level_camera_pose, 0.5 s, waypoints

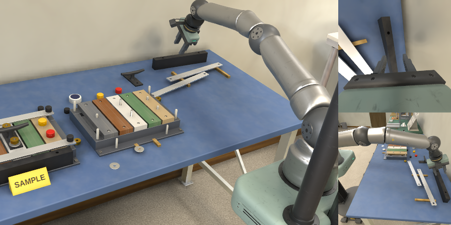R 125 715 1707, -24 88 40, -41 -47 78, 46. Base. Camera 1592, 6 52 85, 99 -11 0
R531679677476588540459453578046 B500500500

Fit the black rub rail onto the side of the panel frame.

R532682680475587542456451575046
